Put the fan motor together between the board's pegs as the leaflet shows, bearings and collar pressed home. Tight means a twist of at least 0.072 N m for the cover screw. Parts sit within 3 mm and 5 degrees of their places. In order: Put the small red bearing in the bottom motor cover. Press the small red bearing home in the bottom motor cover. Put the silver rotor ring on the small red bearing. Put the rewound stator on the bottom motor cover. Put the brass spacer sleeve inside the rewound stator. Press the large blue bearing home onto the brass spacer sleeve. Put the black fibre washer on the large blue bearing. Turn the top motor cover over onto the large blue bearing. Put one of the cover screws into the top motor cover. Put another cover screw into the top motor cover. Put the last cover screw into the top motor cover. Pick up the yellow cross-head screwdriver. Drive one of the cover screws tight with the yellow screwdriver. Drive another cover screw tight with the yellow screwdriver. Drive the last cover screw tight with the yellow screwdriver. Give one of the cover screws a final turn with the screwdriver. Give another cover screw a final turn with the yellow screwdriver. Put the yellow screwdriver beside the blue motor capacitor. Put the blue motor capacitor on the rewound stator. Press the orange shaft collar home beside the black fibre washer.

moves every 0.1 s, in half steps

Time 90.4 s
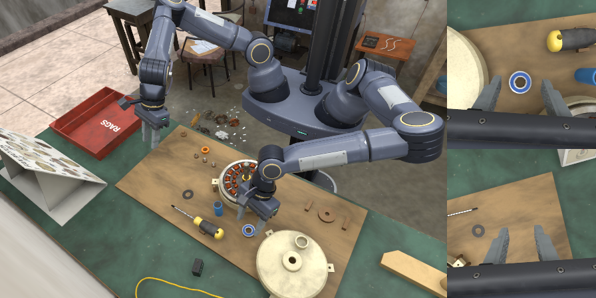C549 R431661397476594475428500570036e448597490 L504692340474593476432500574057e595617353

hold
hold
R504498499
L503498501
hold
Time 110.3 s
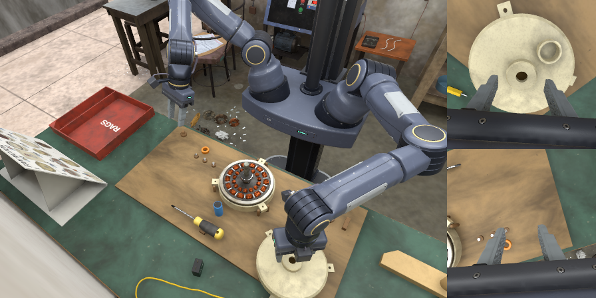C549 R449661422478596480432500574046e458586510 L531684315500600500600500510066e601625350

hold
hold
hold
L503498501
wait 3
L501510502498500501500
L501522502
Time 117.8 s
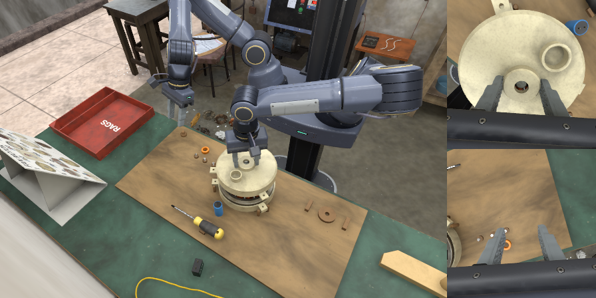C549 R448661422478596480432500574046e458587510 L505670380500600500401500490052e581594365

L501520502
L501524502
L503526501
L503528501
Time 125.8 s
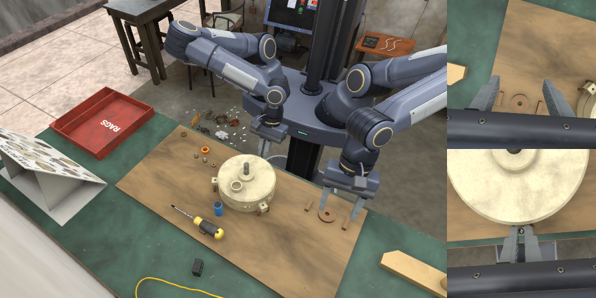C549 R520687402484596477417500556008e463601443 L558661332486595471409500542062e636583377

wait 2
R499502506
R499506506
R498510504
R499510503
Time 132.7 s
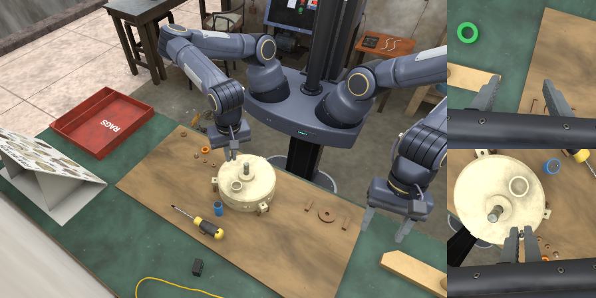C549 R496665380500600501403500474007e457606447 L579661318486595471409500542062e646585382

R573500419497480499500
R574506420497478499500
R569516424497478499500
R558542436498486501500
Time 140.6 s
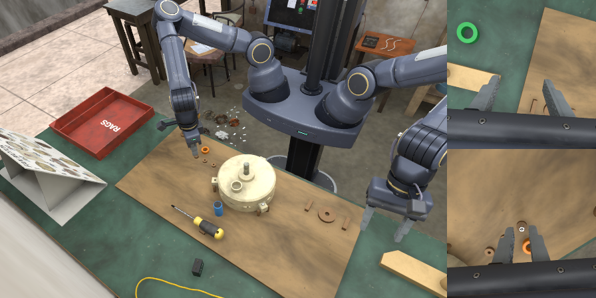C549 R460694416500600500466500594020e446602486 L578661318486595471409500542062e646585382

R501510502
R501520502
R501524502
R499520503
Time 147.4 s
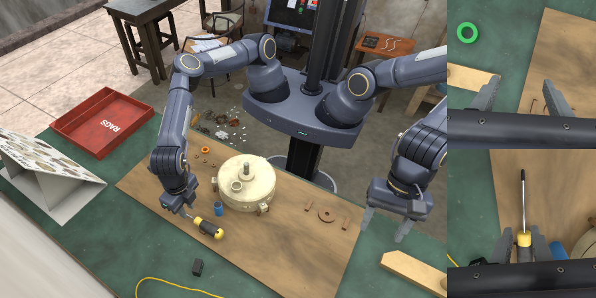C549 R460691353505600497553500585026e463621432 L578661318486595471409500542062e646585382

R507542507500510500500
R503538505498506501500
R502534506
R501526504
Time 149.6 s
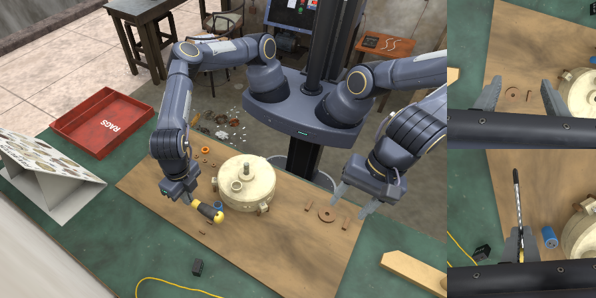C549 R463675355505600496558501582005e463611436 L557647329470595491415477547056e641587376

R544406518481500472500 L410438549525510519500
R549416522476500461500 L412440548524510520500e460526459
R559420525472498456500 L412440548524510520500
R567422527470498455500 L412440548524510520500
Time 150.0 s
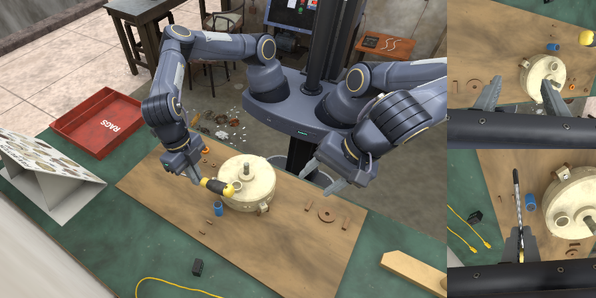C549 R472659358524596483557500582005e457605449 L541637337459591508422460548056e633592369

R572422531470500455500 L412438548524510520500
R566430530472500459500 L413438547524510520500
R556440525476498465500 L415438546522510519500e433530466
R542456520482498474500 L423444540521510517500e433538466
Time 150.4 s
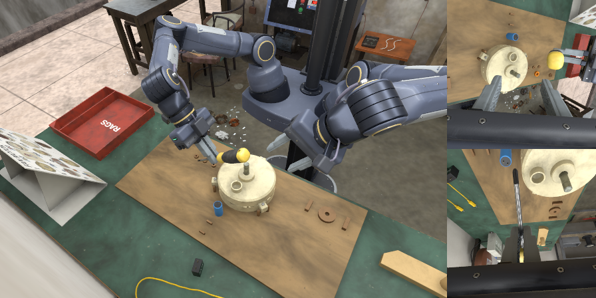C549 R487643364552577464557500582005e449605463 L520622348447580529433440544056e620596362

R529470514488500482500 L434452535517508515500e440530473
R514484507493500490500e490516510 L452464525513506513500
R505492504 L469476519508504509500
L485488510e483514492
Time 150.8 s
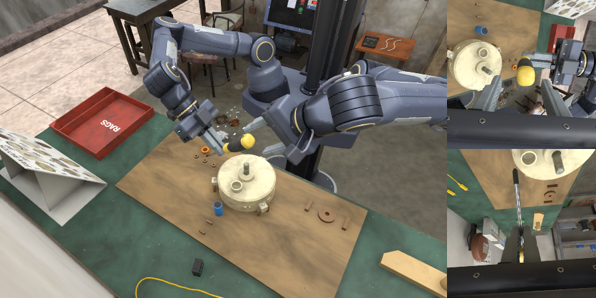C549 R490639366558571460557500582005e447607467 L509615353442571539441430540056e611600358

L496494505501500502500
L502498503
hold
hold
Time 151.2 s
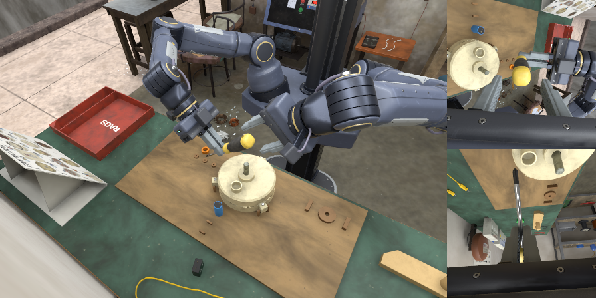C549 R490639366558571460557500582005e447607467 L508614354442571540442429540056e610601358

hold
L503500501
hold
L504500502
hold
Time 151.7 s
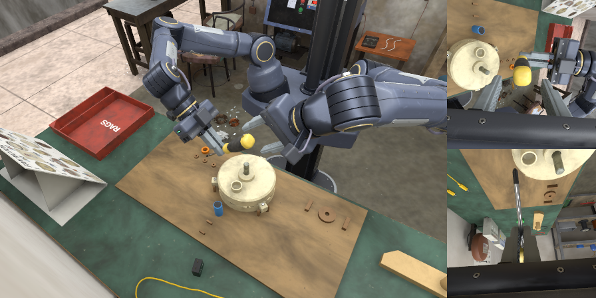C549 R490639366558571460557500582005e447607467 L509614354442571540442429540056e610601358

hold
L501498502
L495504506
L485518513
L475530520
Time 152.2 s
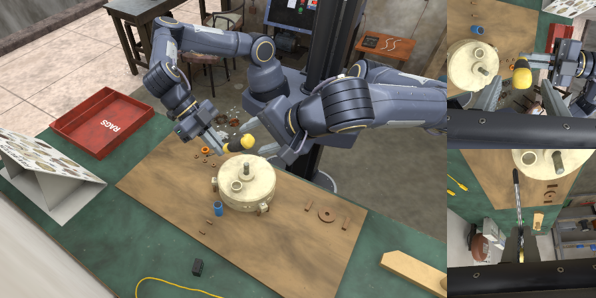C549 R490639366558571460557500582005e447607467 L506617355442571540441429540056e610602358

L469534521
L468536524
L468538524
L473532521
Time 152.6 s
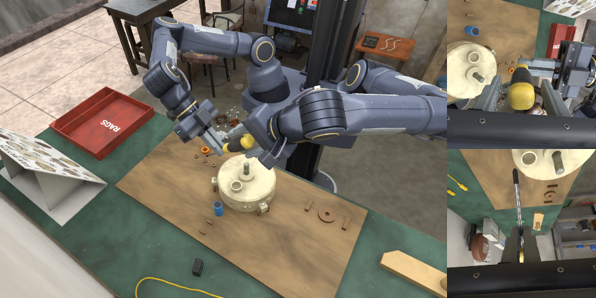C549 R490639366558571460557500582005e447607467 L500624359442571540441429540056e607605356

L481522515
L491512511
hold
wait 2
L501498502500500500460
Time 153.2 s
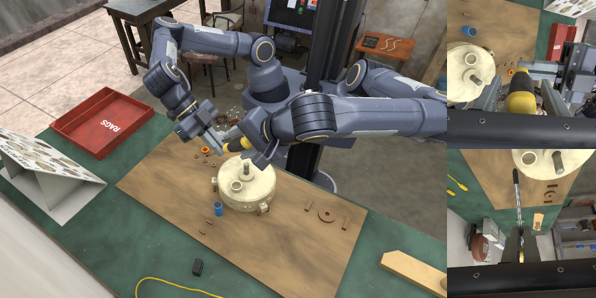C549 R490639366558571460557500582005e447607467 L497627361442571540442429540056e605606356

L501498502500500500460
L501500502500500500460
hold
L501498502500500500460
L501498502500500500466
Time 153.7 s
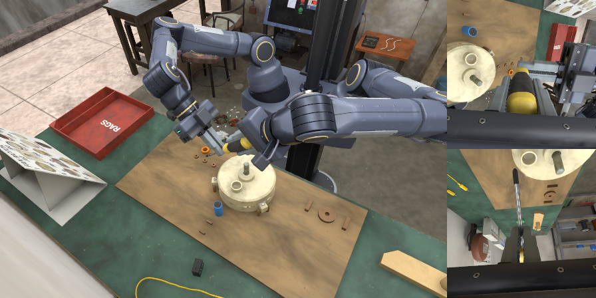C549 R490639366558571460557500582005e447607467 L497627361442571540441429540030e605606356

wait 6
R502498503500500500519
hold
hold
hold
hold
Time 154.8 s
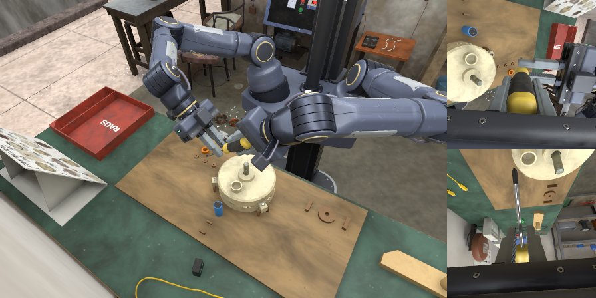C549 R490639366558571460557500582015e447607467 L497627361442571540441429540029e605606356

hold
R495490506
R480474516
R471464522e493508512
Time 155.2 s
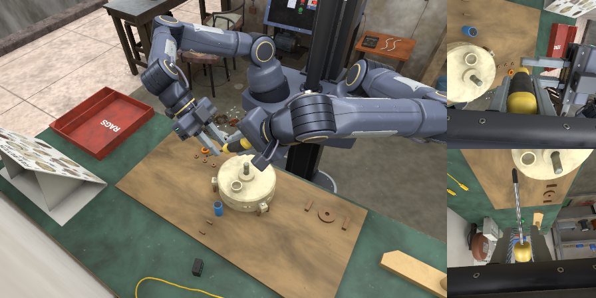C549 R489636367558571460557500582024e447606468 L497627361442571540441429540029e605606356

R475466520e492516506 L502498503
R485478513e496510501
R493490507
R499496503
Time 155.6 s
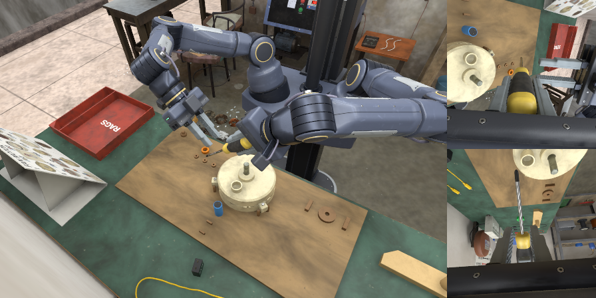C549 R485632370558571460557500582024e446607470 L497627361442571540441429540029e605606356

hold
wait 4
R503500501
hold
hold
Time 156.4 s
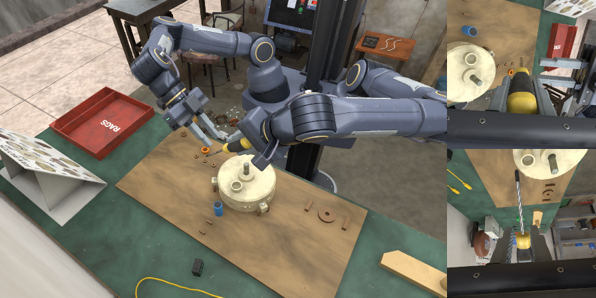C549 R485632370558571460557500582024e446607470 L497627361442571540441429540029e605606356

hold
R493504507499494506500
R483510514499486513500
R473518521499480520500
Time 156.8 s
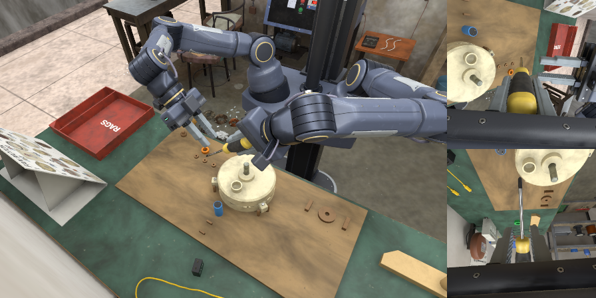C549 R482633371557574463551504586024e446607470 L497627361442571540441429540029e605606356

R467520523497476524500 L499498503499498498500
R462522526496474527500 L487502513495488486500
R462524526498472528500 L470508527490474468500
R462524526498474528500 L453512544487460449500
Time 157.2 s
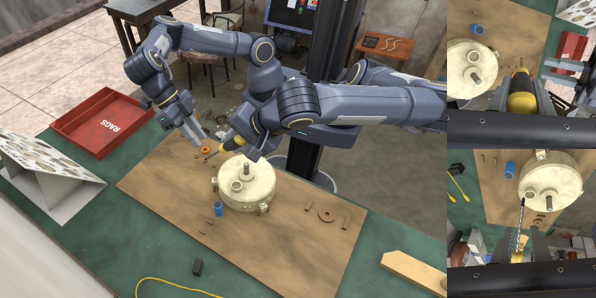C549 R474639376548583471532514594024e446607470 L493629364449581530427441534029e601601358

R461522524498472528500 L443514551483450436500
R459522525499472527500 L442514554480444431500
R461522524499474527500 L450514554480440431500
R463522523496474527500 L462520550485434442500
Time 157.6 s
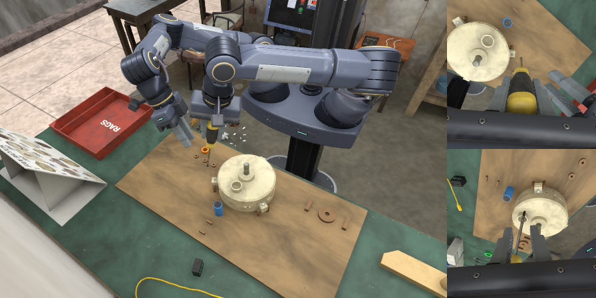C549 R466644381536591478511519598024e447606470 L482632375486599506401486503029e571589374

R463522523496472527500 L473530542491426458500
R463520523498472528500 L489540530496418476500
R463520520498474528500 L497546521499412491500
R463520520498474528500 L505544514500414500500
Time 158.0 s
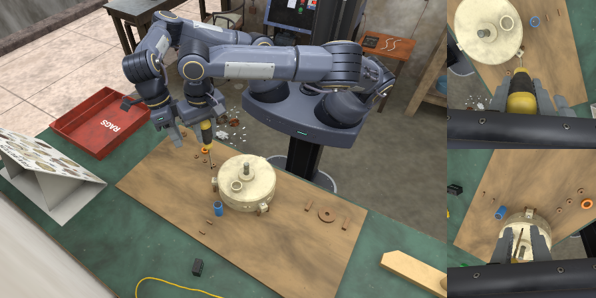C549 R457648385522596482487521597024e446605473 L479641381500600500415500447029e556590384

R461520521498474528500e496504515 L507542510501426502500
R461520521498474528500 L506542508500452500500
R461520521496474527500 L505542507500478500500
R461520521496472527500 L505538504
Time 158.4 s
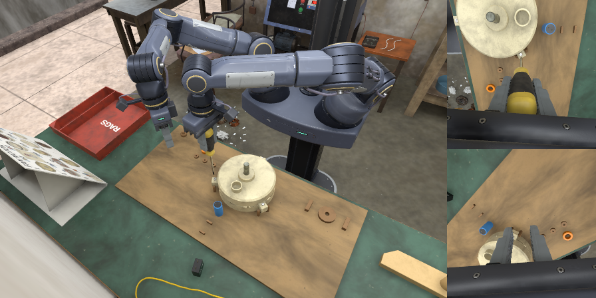C549 R448653390506598482465519592024e446605477 L479650382500600500435500424029e558591383

R463518520498472528500 L506528501
R462518519498472528500 L503516501
R462518519498474526500 L503504501
R460518520496474527500
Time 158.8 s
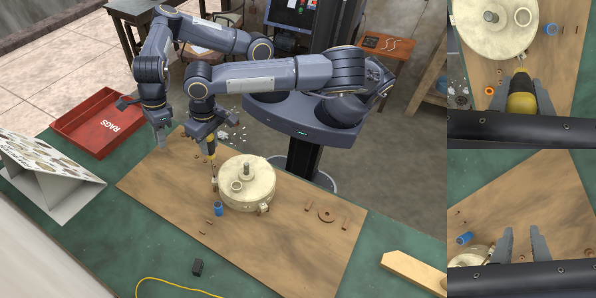C549 R441657393493598481447512584024e445604482 L479653382500600500435500424029e558592381

R464518518496474527500
R468516517498476526500
R473512514497480521500
R479508512498486516500e495508518
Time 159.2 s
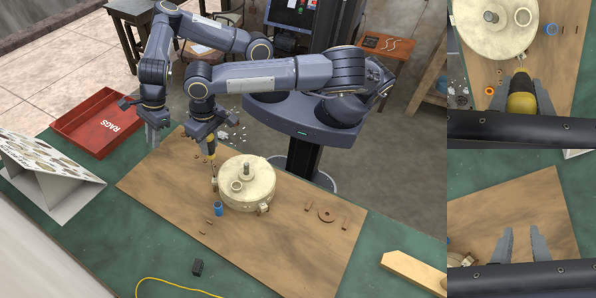C549 R433661397478595476431502572024e445604489 L479653382500600500435500424029e558592381

R488504508500490510500
R495502503
R501500502499498503500
R503498501
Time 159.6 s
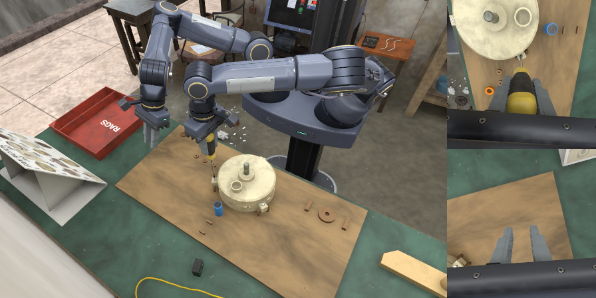C549 R431661397476594475428500569024e444605490 L479653382500600500435500424029e558592381

hold
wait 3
L504496499
hold
hold
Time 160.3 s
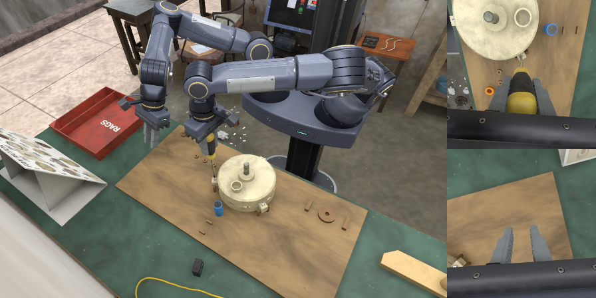C549 R431661397476594475428500570024e444604490 L479653382500600500435500424029e558592381

L503498501
hold
L503500501
L504504502
L504508502
L503510501
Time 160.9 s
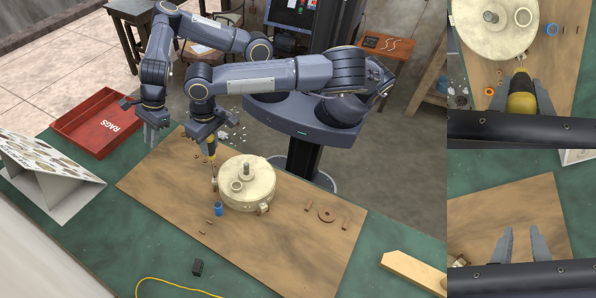C549 R431661397476594475428500570024e444604490 L479654382500600500435500424029e558592381

L503510501500526500500
L503506501500572500500
L504506502501606502500
L504506502503620501500
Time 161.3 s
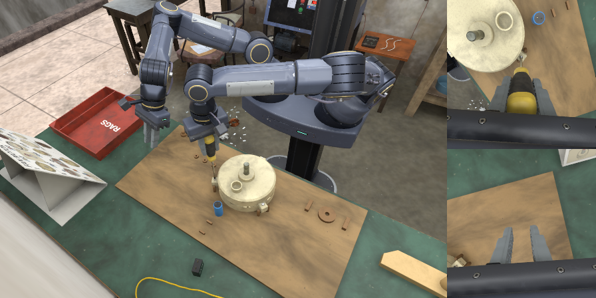C549 R431661397476594475428500570024e444604490 L479655382500600499409500458029e558594379

L504504502501624502500e500528478
L504504502500620500500
L504504502502624499500
L504504499502622499500
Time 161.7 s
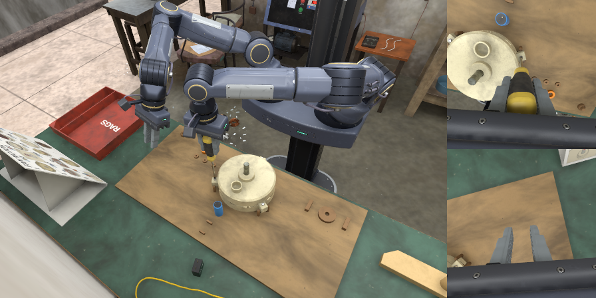C549 R431661397476594475428500570024e444605490 L479655383500600499415501552029e558598377

L506504501503620501500
L506504501503622501500
L506504501500622500500
L504504499500620500500
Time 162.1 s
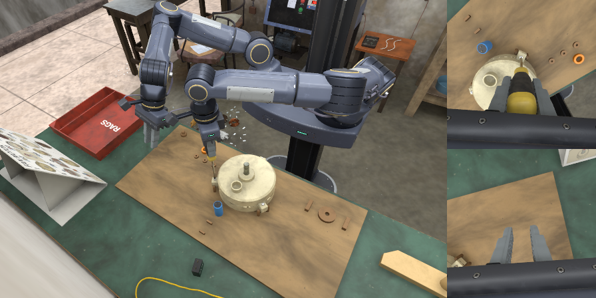C549 R431661397476594475428500570024e444604490 L480655383500600499486501599029e558601374

L504504499502622499500
L504504499502622499500
L504504499500620500500
L504504499500620500500
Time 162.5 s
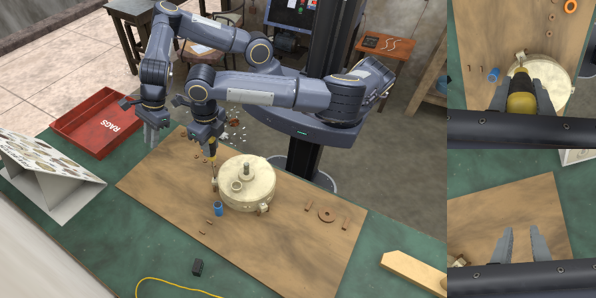C549 R431661397476594475428500570024e444604490 L480655382500600500557500582029e558604373

L503504498500624500500
L503504498500624500500
L503504498500624500500
L502504499500622500500
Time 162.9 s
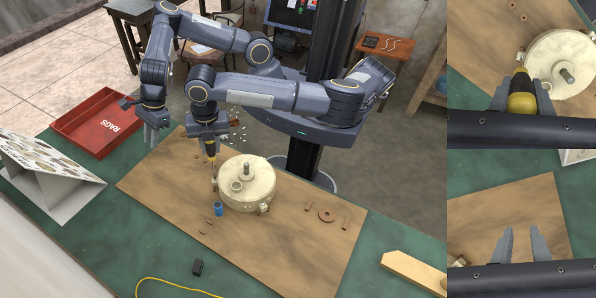C549 R431661397476594475428500570024e444604490 L480655382500600500600500497029e557607372

L502504499500622500500e494522495
L502504499500620500500
L502504499500624500500
L500504500500622500500
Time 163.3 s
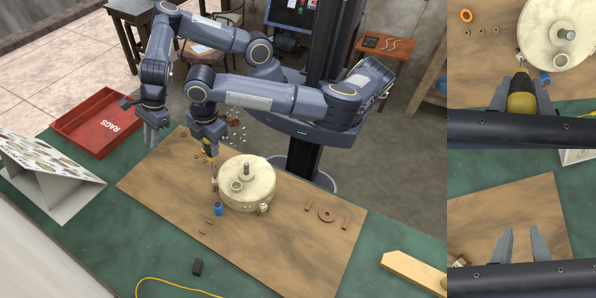C549 R431661397476594475428500570024e444605490 L480655382500600500563500422029e556610371

L501504502500596500500
L503504501500552500500
hold
hold
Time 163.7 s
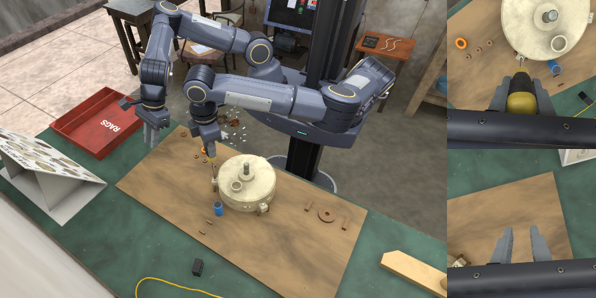C549 R431661397476594475428500570024e444605490 L479655382500600500534500406029e556611371

hold
L503496501
L503490501500492500500
L503488501500452500500
L504492499498406501500
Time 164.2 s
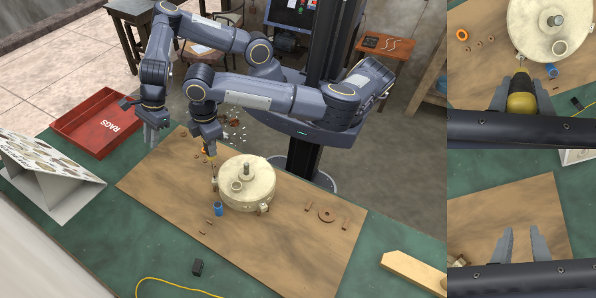C549 R431661397476594475428500570024e444605490 L479654382501600500555500416029e556610372

L506496501498382501500e503494501
L504498502501380502500
L504498502501378502500
L504498499500376500500
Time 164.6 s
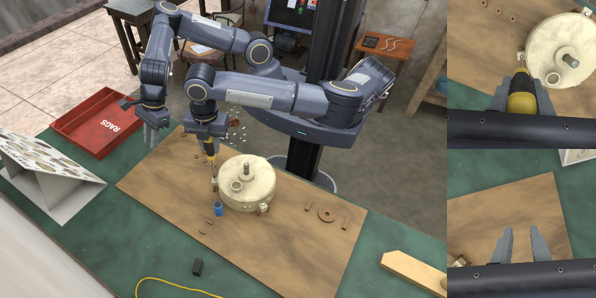C549 R431661397476594475428500570024e444604490 L480654382500600500599500488029e557608372

L506498501500378500500
L504498502500378500500
L504498502500376500500
L503496501500378500500
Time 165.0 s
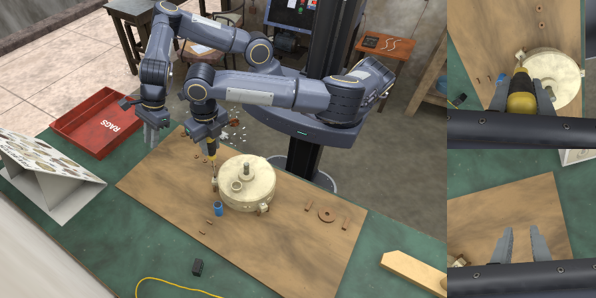C549 R431661397476594475428500570024e444604490 L480654382501600500572499569029e557605373

L503498501498378501500
L502498503498378501500e501492504
L504498502500380500500
L502498503500376500500
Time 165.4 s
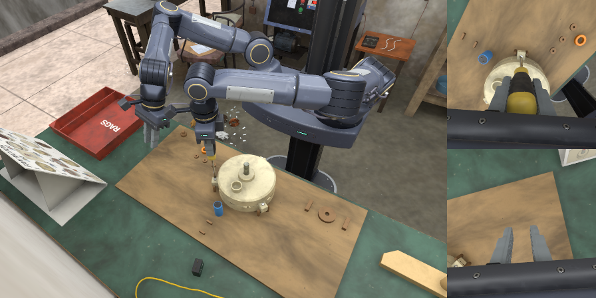C549 R431661397476594475428500570024e444604490 L480654382500600500494500600029e558602374

L501498502500374500500
L501498502500376500500
L503496501500378500500
L503496501498378501500
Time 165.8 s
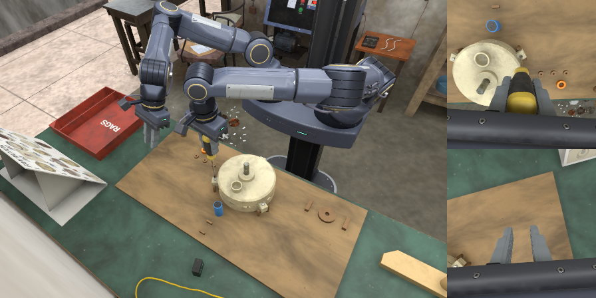C549 R431661397476594475428500570024e444604490 L479654382500600500418500557029e558599376

L503498501498376501500
L503498501500380500500
L502498499500378500500
L502500499500386500500
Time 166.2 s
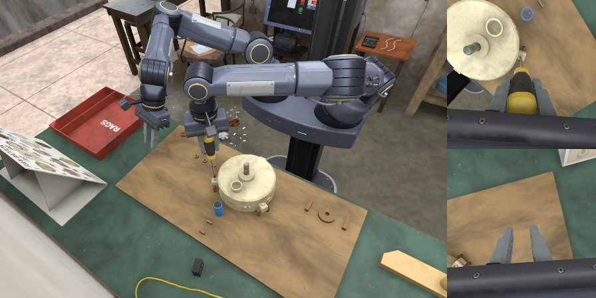C549 R431661397476594475428500570024e444604490 L479654382500600500404500473029e558595379

L503504501500426500500
L503508501500480500500
L504508502500544500500
L504506502500594500500
